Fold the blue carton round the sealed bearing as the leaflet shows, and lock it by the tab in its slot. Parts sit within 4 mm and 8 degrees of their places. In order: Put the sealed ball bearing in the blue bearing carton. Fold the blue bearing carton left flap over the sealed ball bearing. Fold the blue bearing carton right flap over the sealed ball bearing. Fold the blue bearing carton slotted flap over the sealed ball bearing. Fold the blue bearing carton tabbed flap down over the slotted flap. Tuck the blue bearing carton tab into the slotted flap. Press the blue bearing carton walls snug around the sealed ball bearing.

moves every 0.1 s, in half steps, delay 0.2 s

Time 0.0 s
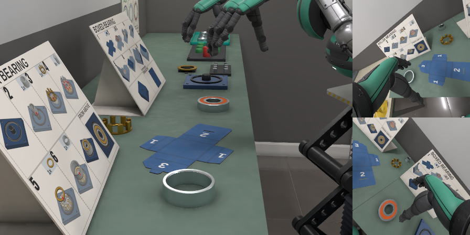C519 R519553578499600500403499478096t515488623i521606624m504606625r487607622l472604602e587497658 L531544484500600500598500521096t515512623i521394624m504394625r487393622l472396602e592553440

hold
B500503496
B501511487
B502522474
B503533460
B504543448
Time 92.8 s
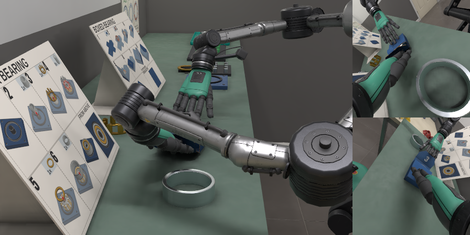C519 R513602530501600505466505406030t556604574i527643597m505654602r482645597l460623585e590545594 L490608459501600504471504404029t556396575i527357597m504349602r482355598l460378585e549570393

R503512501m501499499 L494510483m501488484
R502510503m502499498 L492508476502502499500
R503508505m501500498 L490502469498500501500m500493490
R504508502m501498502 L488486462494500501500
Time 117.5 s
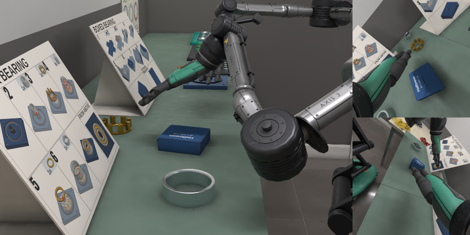C519 R530583567500600500467500406029t556604574i527643596m505654602r482645597l460623585e616540609 L502586503500600500595500470028t556397575i527356597m505350607r482355597l460378585e537573418

Lt522570533i495510508m500510502r503503503l503499500
Lt487595537i496509507m499519503r504510506l506499499
Lt443599519i497507504m499508497r504509504l507499499
Lt440570500i499504502l506498498
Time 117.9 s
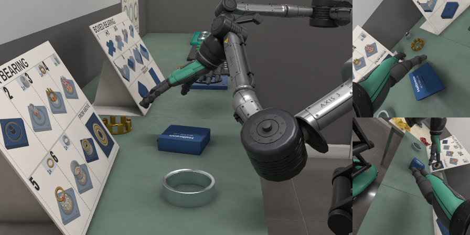C519 R530583567500600500467500406029t556604574i527643596m505654602r482645597l460623585e616540609 L502586503500600500595500470096t571482615i522367606m504368612r486363603l465376585e537573418

Lt458538489m500501497r501504501l503499499
Lt482514491
Lt495505495
L500512504t496495504i500508507m500508507r500508507l502506507
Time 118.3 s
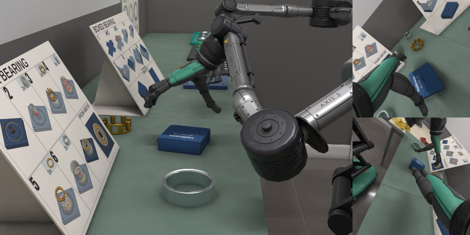C519 R530583567500600500467500406029t556604574i527643596m505654602r482645597l460623585e616540609 L502586503500600500595500470096t518535609i521370607m504369608r487368604l469375584e537573418

L498538513t498494505l502506507
L497560518i500506505m500506505r500506505
L500562514
L500554507
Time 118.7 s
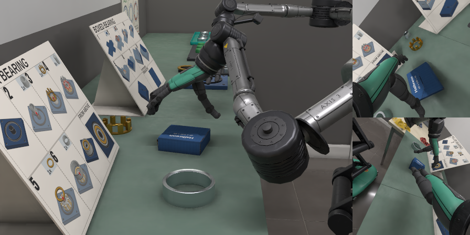C519 R530583567500600500467500406029t556604574i527643596m505654602r482645597l460623585e616540609 L501594505501600500595500470096t515530612i521378614m504377615r488376611l471381590e539576419

L501544502
L500534500t500499501
L502518499
hold
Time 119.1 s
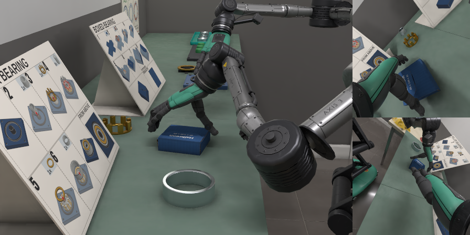C519 R530583567500600500467500406029t556604574i527643596m505654602r482645597l460623585e616540609 L502603506500600500595500470096t515529613i521378614m504377615r488376611l471381590e541579418

hold
L500498500
hold
hold
hold
L500498500
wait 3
Lt501495503i500506504m500506504r500506504l501504504
